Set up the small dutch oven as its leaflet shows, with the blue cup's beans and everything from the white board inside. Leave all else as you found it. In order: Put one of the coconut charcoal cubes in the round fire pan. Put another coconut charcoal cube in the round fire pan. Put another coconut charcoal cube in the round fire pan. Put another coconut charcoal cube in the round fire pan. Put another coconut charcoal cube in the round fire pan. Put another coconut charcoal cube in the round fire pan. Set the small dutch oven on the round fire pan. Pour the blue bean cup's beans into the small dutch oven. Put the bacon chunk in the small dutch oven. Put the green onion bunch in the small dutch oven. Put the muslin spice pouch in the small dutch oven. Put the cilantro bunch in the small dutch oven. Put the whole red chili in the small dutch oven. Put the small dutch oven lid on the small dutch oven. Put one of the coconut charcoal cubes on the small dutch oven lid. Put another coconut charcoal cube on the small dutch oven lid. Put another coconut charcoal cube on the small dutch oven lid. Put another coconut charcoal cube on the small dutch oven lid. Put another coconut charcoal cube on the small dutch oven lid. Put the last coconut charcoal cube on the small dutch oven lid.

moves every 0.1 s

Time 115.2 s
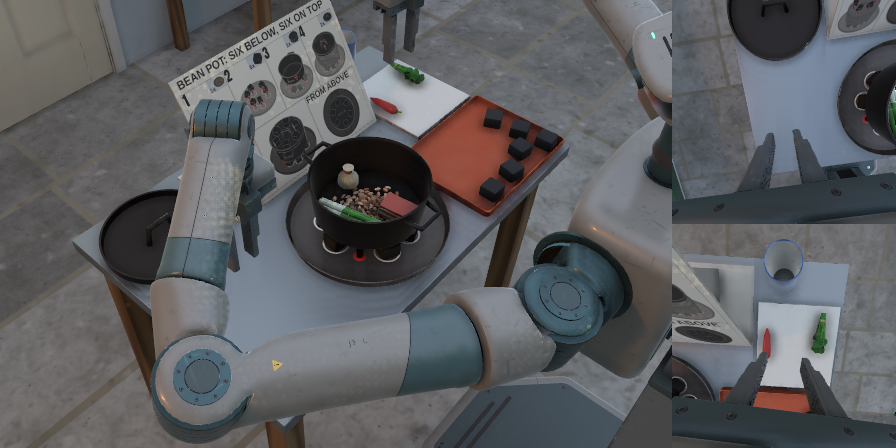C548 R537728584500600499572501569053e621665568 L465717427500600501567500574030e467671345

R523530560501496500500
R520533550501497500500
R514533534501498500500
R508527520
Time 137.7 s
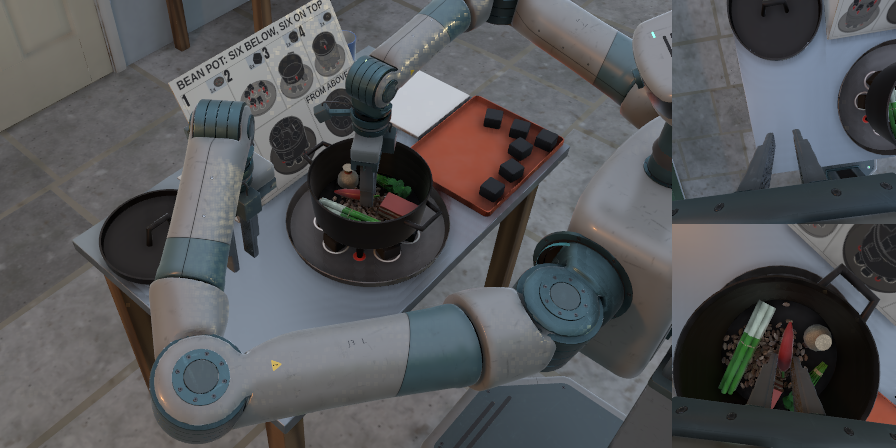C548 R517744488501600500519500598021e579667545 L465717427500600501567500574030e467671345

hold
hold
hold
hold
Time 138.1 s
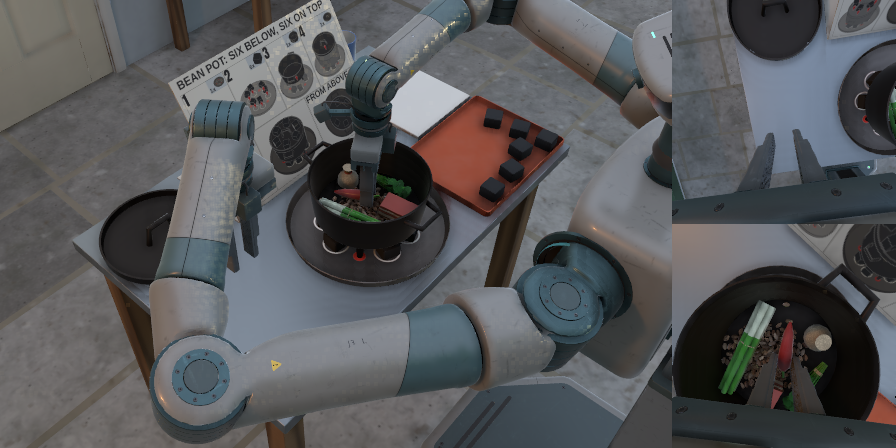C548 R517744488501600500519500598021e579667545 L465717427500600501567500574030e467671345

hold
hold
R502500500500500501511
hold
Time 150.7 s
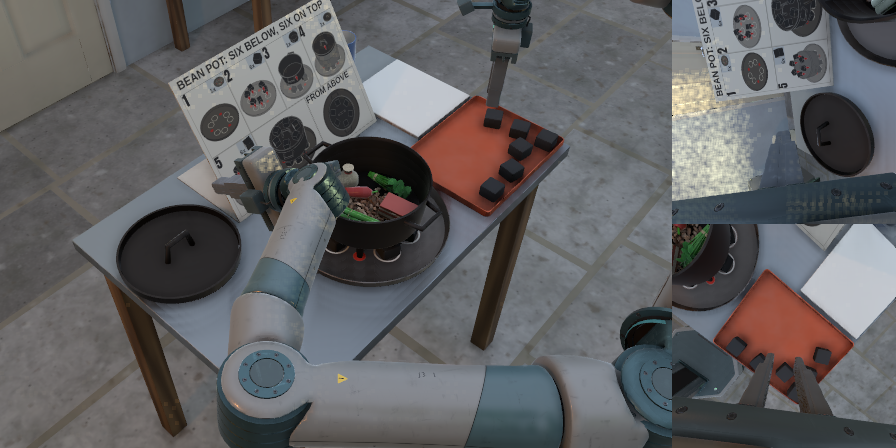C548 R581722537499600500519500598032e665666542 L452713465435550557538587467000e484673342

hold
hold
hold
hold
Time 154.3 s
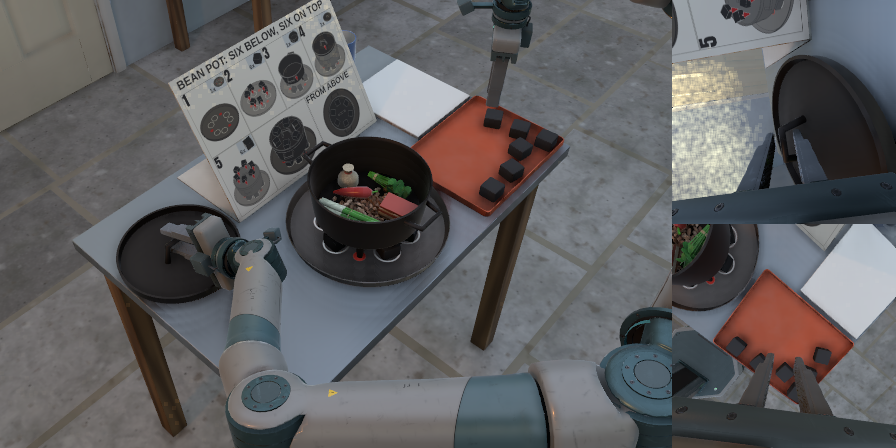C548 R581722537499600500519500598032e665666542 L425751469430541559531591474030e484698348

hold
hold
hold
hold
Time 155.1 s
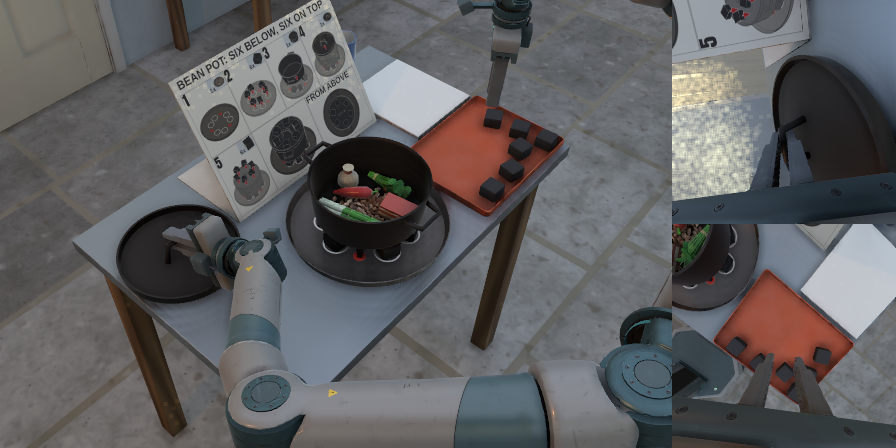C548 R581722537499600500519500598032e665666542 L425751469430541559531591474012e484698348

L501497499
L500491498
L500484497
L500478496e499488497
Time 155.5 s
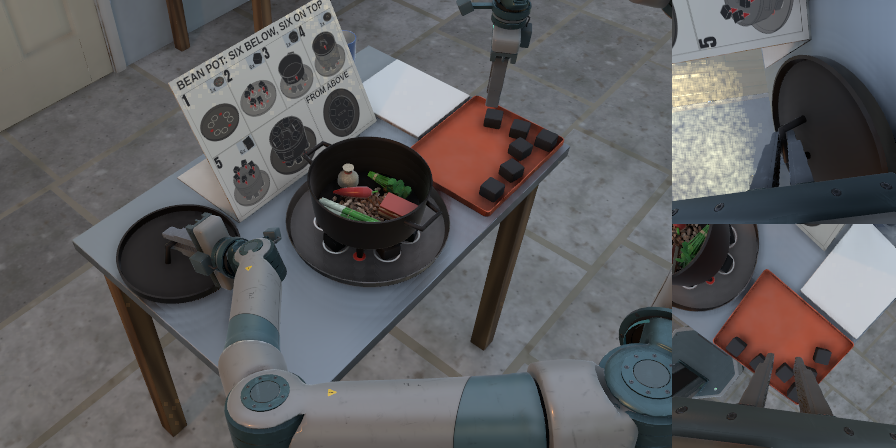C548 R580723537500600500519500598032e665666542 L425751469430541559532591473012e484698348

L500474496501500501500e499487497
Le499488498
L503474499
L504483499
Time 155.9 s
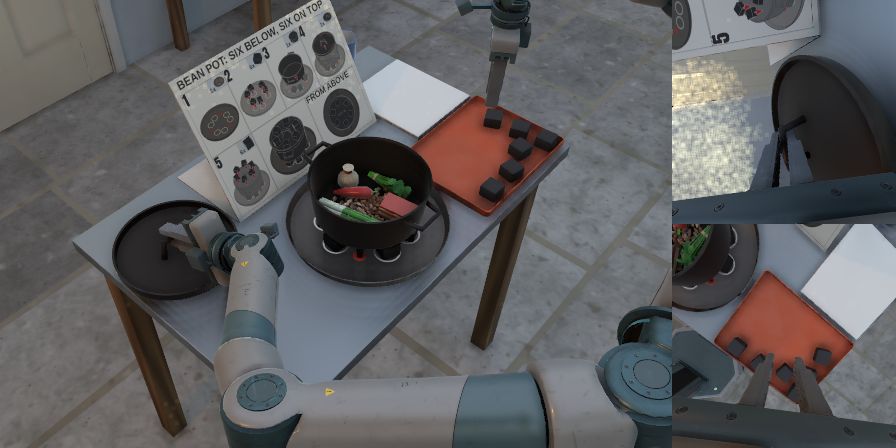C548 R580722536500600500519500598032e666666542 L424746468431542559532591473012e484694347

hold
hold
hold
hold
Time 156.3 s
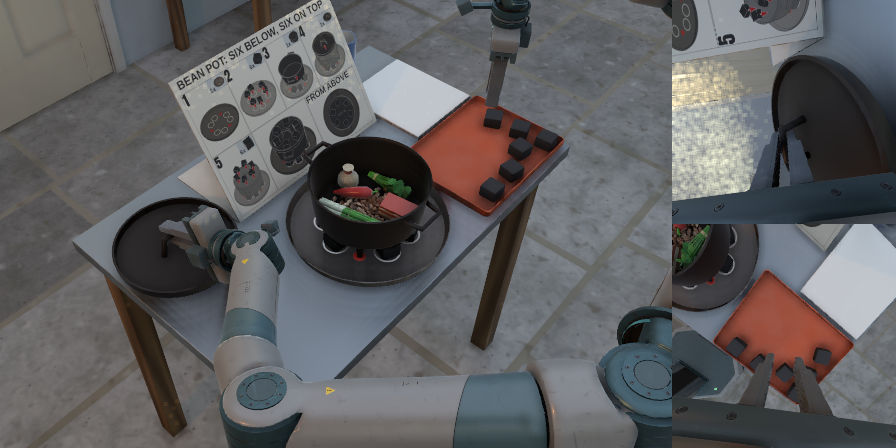C548 R580722537500600500519500598032e666666542 L424745468430541559532591473012e484694347

hold
L503491499
L503490499
hold
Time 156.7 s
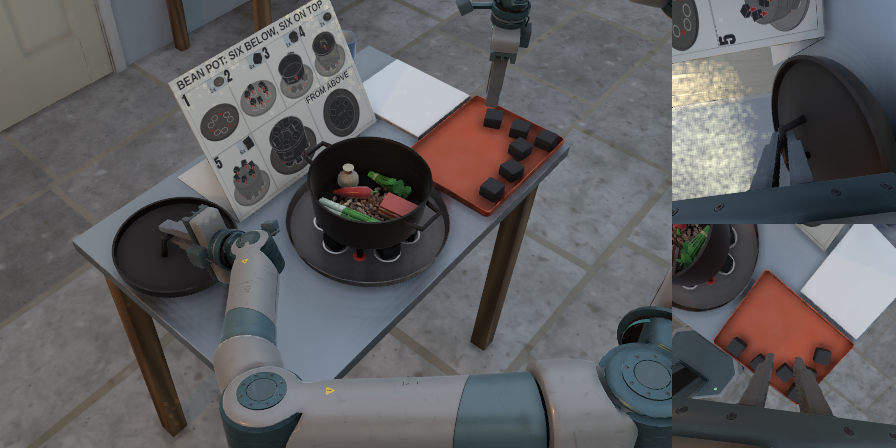C548 R580722537500600500519500598032e666666542 L424745468430541559532591473012e484693347

hold
hold
L503492499
L503492499501500501500
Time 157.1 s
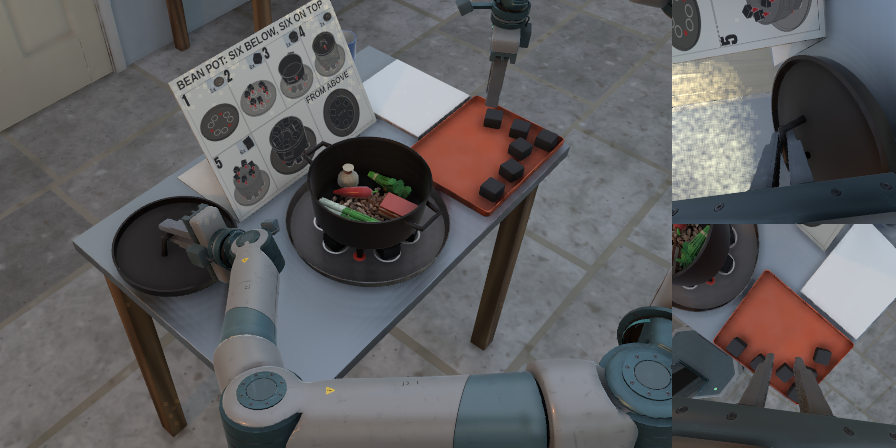C548 R580722537500600500519500598032e666666542 L424744468430541559531591473012e484693347

hold
hold
L503493498
hold
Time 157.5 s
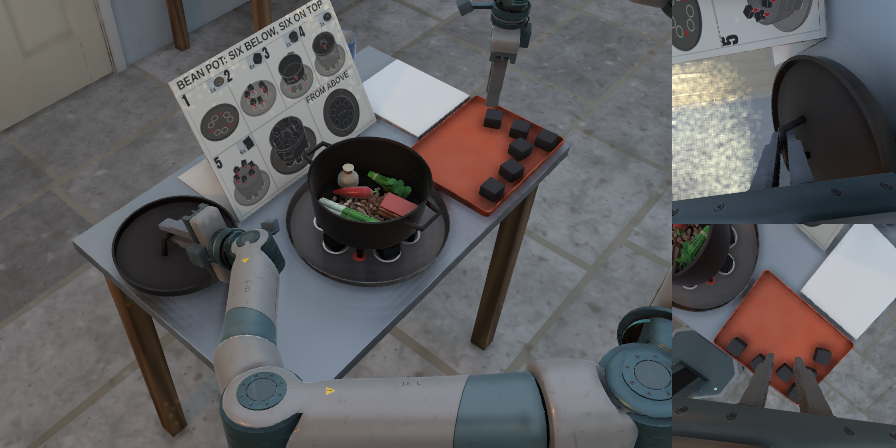C548 R580722537500600500519500598032e666666542 L424744468430541559531591474012e484693347

hold
hold
hold
hold
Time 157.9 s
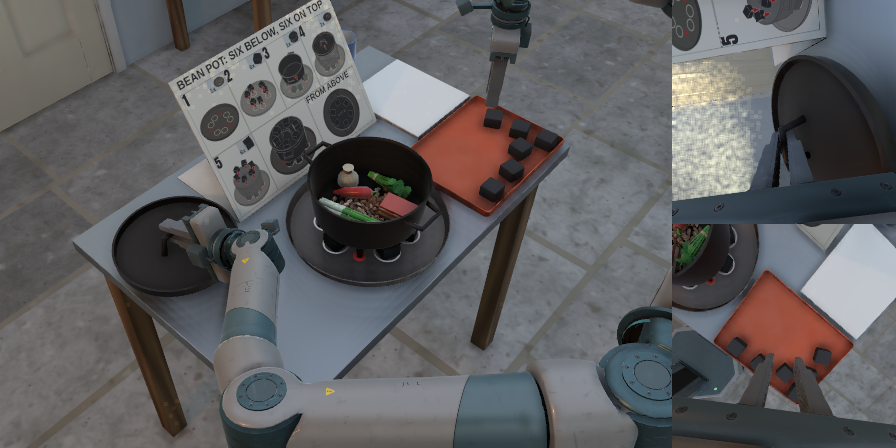C548 R580722537500600500519500598032e666666542 L424744468430541559531591474012e484693346

hold
L505484497
L508474494
L511461490
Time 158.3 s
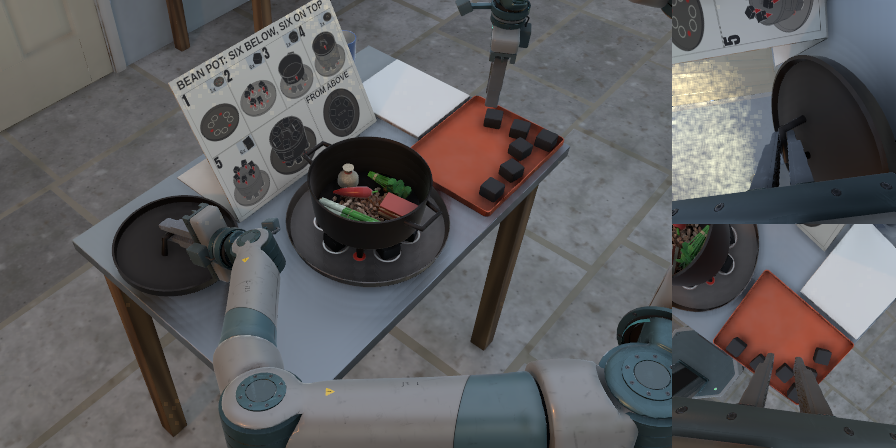C548 R580723537500600500519500598032e666666542 L425743468430541559532591474012e484692346

L516451488501501501500
L521441486
L527436485e501467481
L538437490501502501500
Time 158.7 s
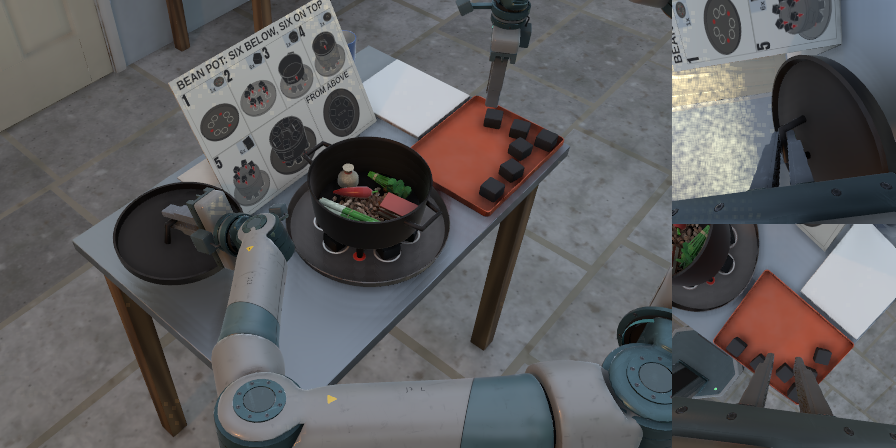C548 R580722537500600500519500598032e666666542 L430728463430541559531591473012e484685340

L549443496
L560455505
L566465513
L570476519e499491529
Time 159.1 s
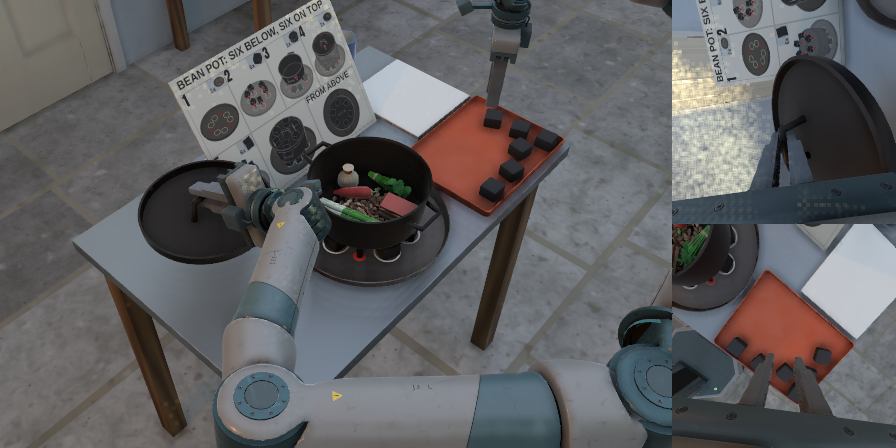C548 R580722536500600500519500598032e666666542 L446714463431541559531591473012e484677339

L571482523501502501500e500493538
L572487524e501492543
L572490525e503494550
L572492526e505494555
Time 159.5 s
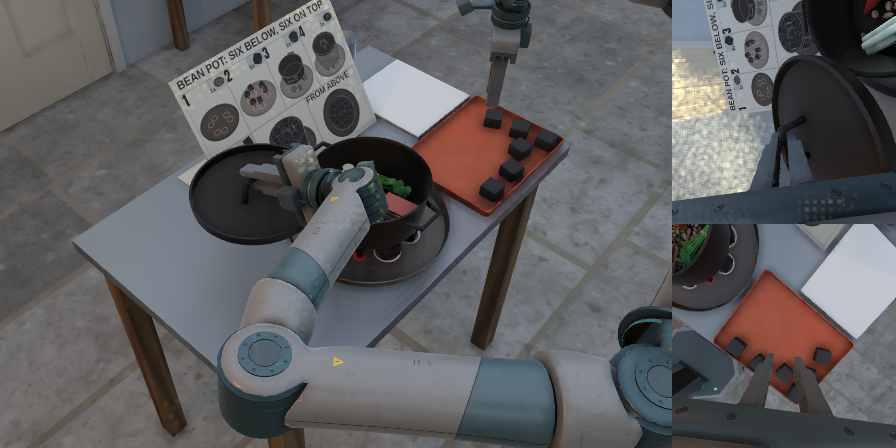C548 R580723537500600500519500598032e666666542 L464712470431541560531591473012e484675351

L572493526e507495558
L571493526e510497561
L571493526e513498563
L570493525e516498563
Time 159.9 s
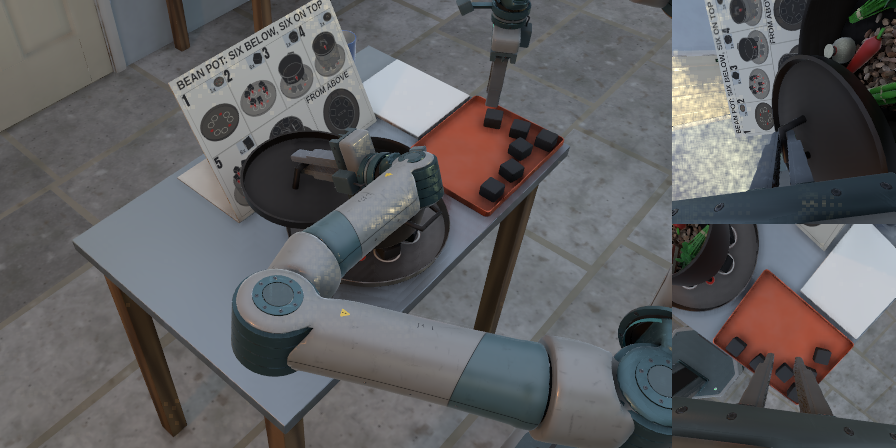C548 R580722537500600500519500598032e666666542 L488711479431541560531591473012e486673370

L568494524e520499564
L562497521e520500557
L553500518e519501549
L539504512e515506536
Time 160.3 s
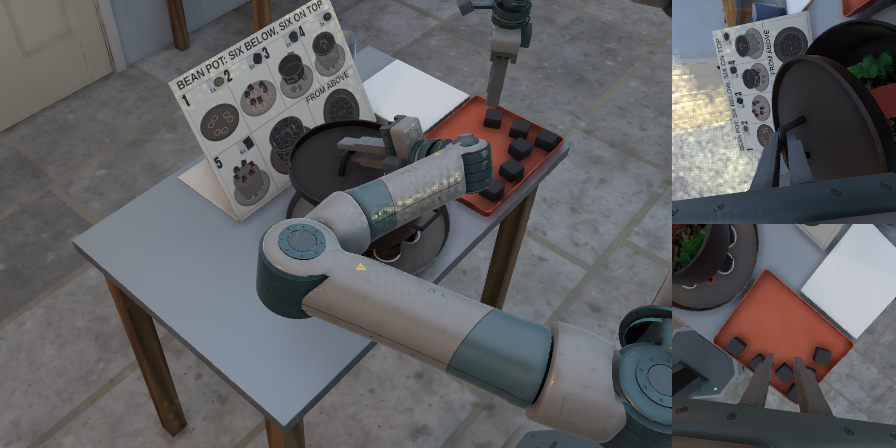C548 R581723537499600500519500598032e666666542 L507711487431541560531591473012e492673389

L526507507501501501500e510509524
L514505502e504507511
Le502505505
hold
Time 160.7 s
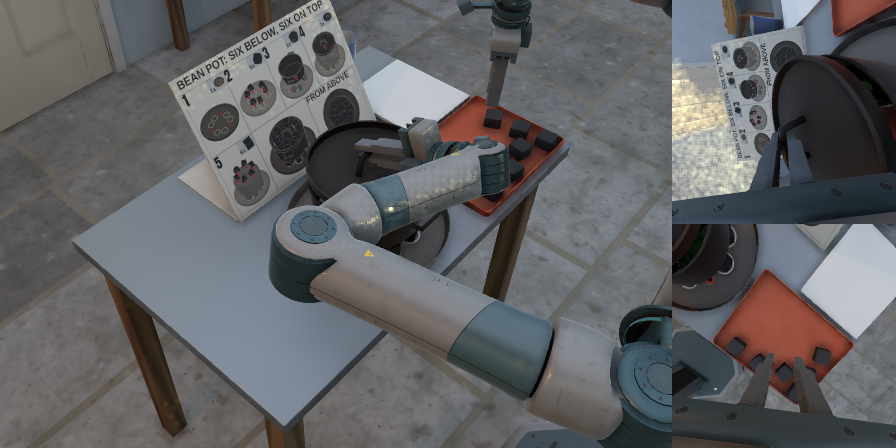C548 R581723537499600500519500598032e666666542 L513715490432540561530591473012e495676395

hold
hold
hold
hold
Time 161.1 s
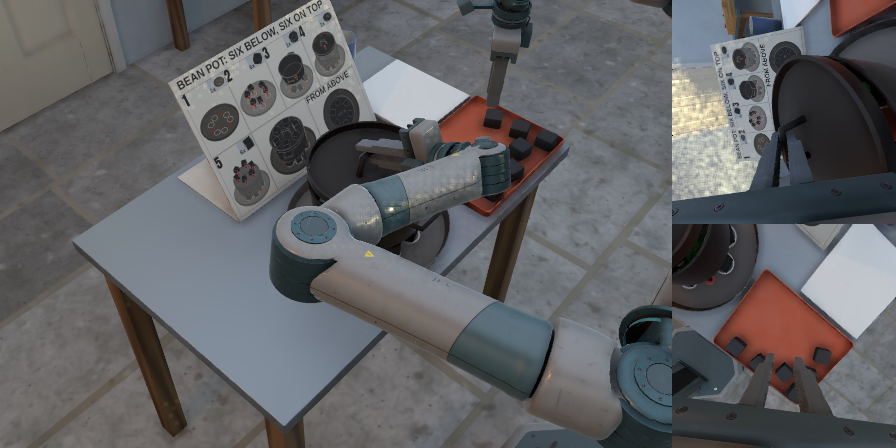C548 R581723537499600500519500598032e666666542 L514715490432541561530591473012e495676395

L501495496
L500495496
hold
hold
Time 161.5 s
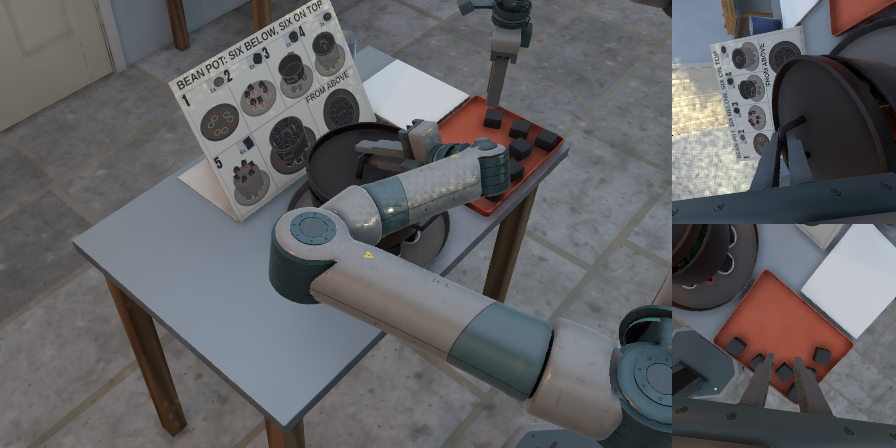C548 R581723537499600500519500598032e666666542 L513715489432541561530591473012e495676395

hold
hold
hold
hold
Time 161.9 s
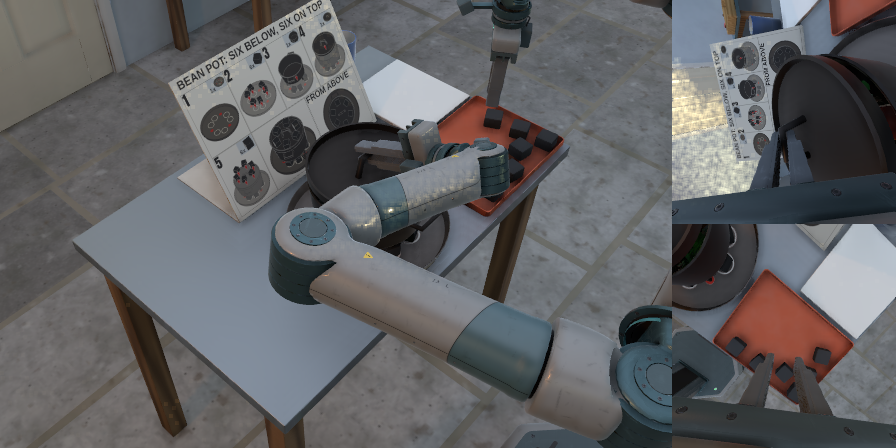C548 R581723537499600500519500598032e666666542 L513715489432541561530591473012e495676395

hold
hold
L502495498
L502499497
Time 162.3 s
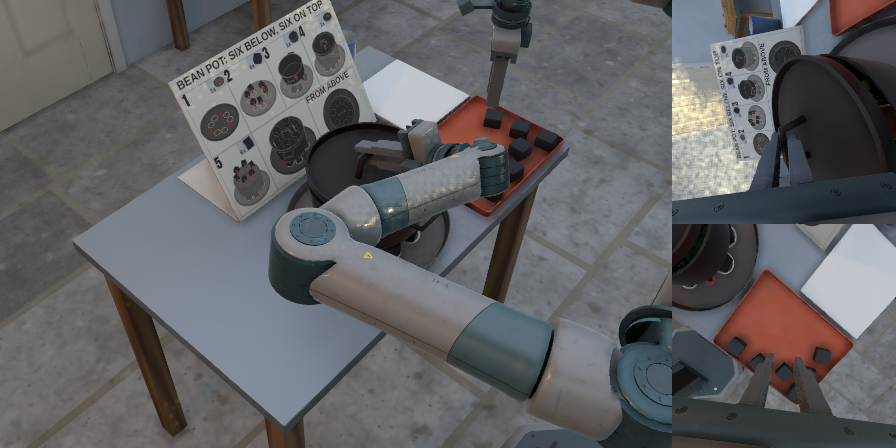C548 R581723537499600500519500598032e666666542 L513715489432541561530591473012e495676395

L502503497
L502506497e500505501
L502506497e500505501
Le500502500
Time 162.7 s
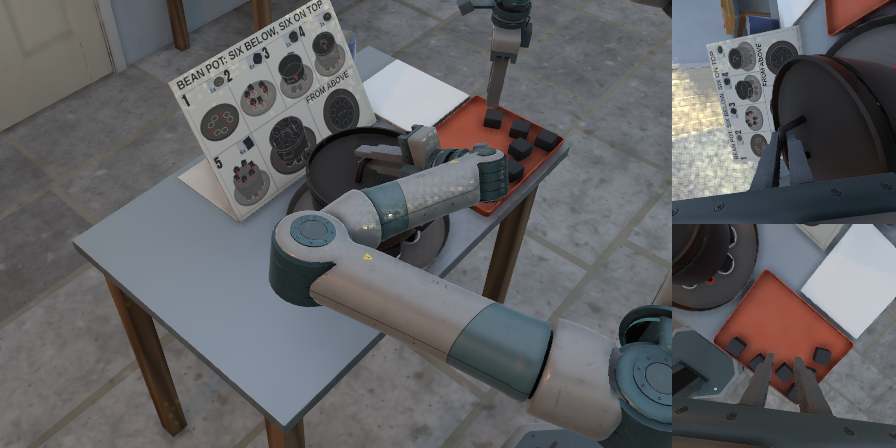C548 R581723537499600500519500598032e666666542 L513718489432540561530592473012e495678395

hold
hold
hold
hold
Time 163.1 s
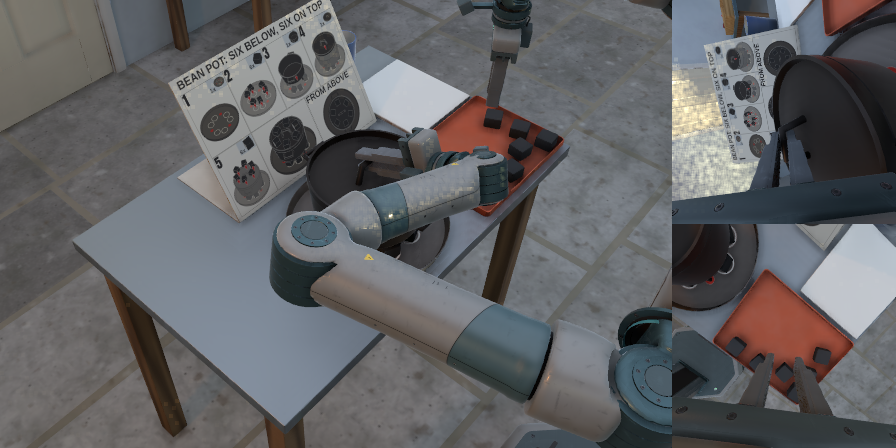C548 R581723537499600500519500598032e666666542 L513719489432540561530592473012e495678395

hold
hold
hold
hold
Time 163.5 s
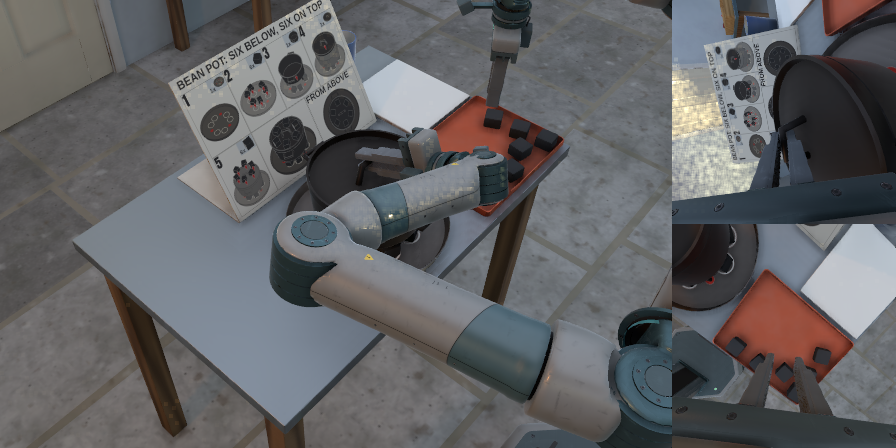C548 R581723537499600500519500598032e666666542 L513719489432540561530592473012e495678395

hold
hold
hold
hold
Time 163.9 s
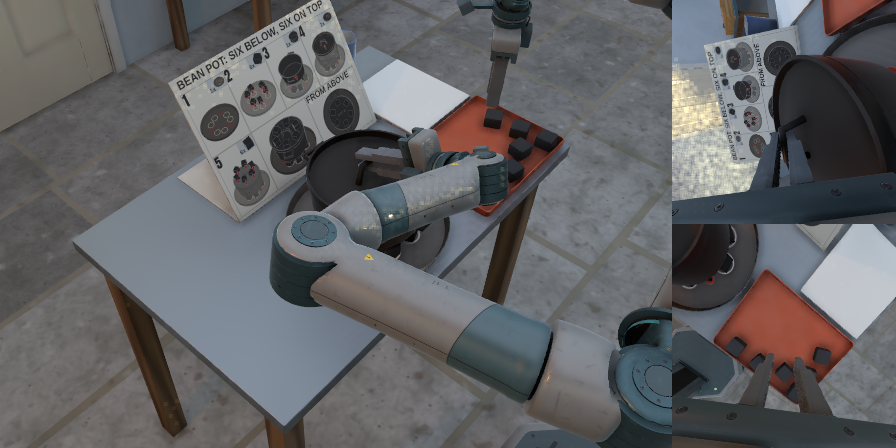C548 R581723537499600500519500598032e666666542 L513719489432540561530592473012e495678395

hold
hold
hold
hold
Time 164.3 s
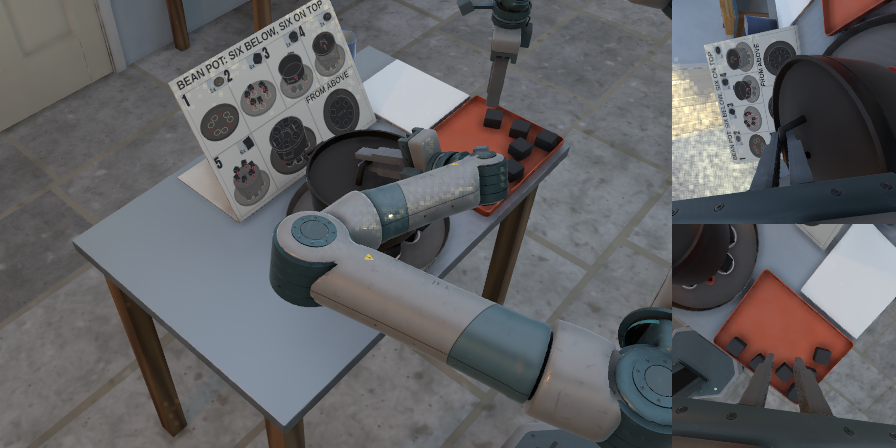C548 R581723537499600500519500598032e666666542 L513719489432540561530592473012e495678395

L501495498
hold
hold
hold
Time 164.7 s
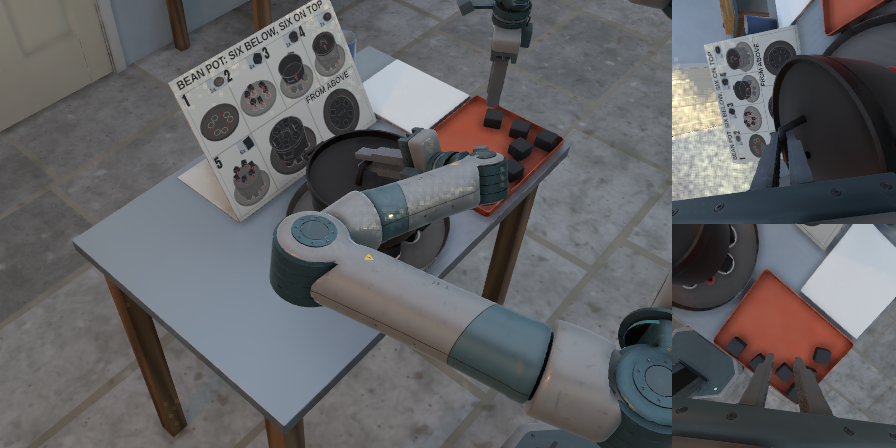C548 R581723537499600500519500598032e666666542 L513719489432540561530592473012e495678395

hold
hold
hold
hold
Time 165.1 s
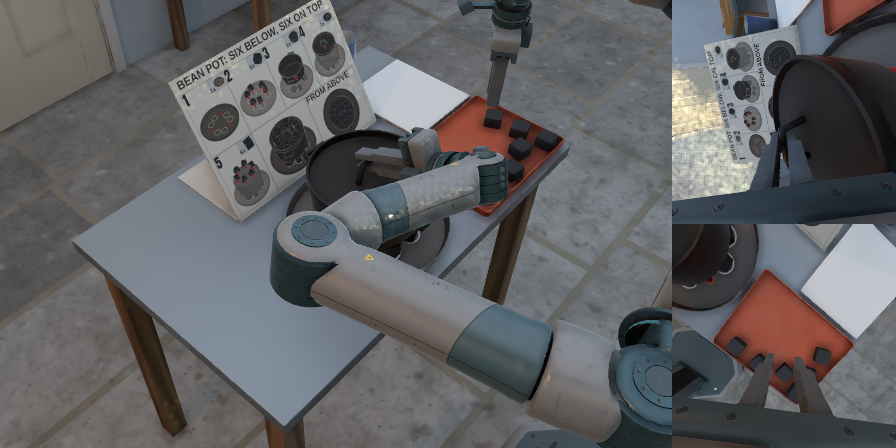C548 R581723537499600500519500598032e666667542 L513719489432540561530592473012e495678395

hold
hold
hold
hold
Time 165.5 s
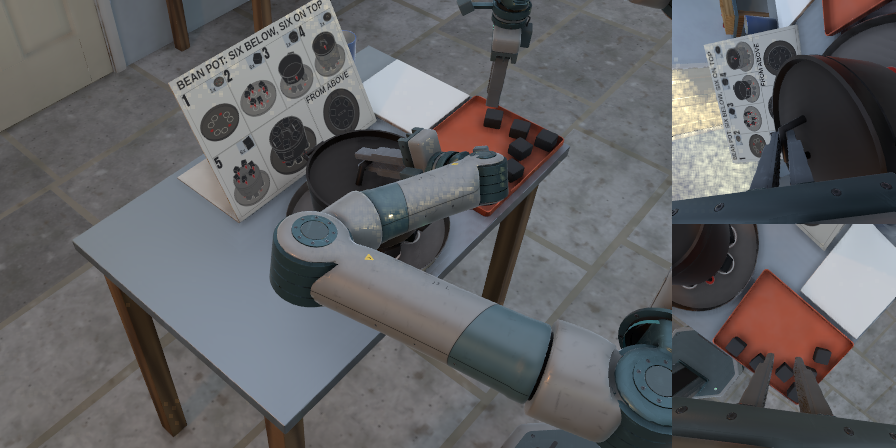C548 R581723537499600500519500598032e666667542 L513719489432540561530592473012e495678395

hold
hold
hold
hold
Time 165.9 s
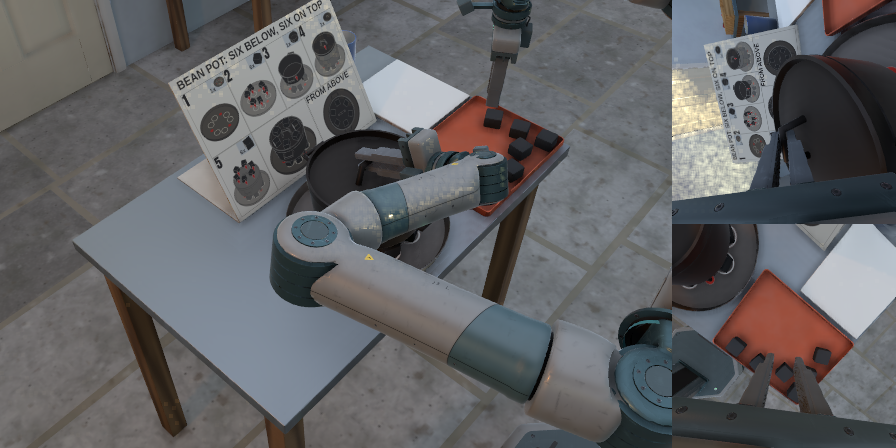C548 R581723537499600500519500598032e666667542 L513719489432540561530592473012e495678395

hold
hold
hold
hold
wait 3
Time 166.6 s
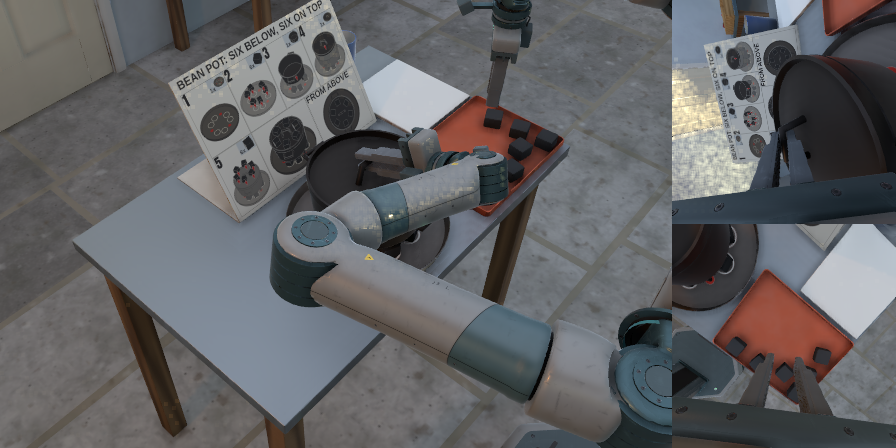C548 R581723537499600500519500598032e666667542 L513719489432540561530592473012e495678395

hold
hold
hold
hold
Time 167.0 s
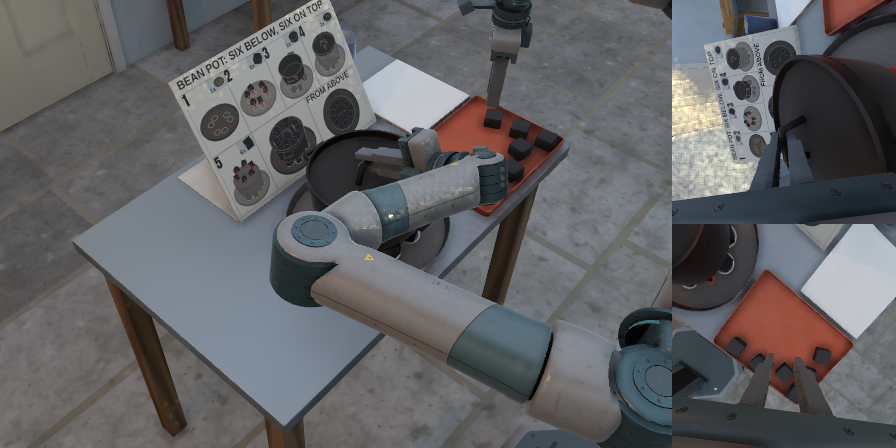C548 R581723537499600500519500598032e666667542 L513719489432540561530592473012e495678395

hold
hold
hold
hold
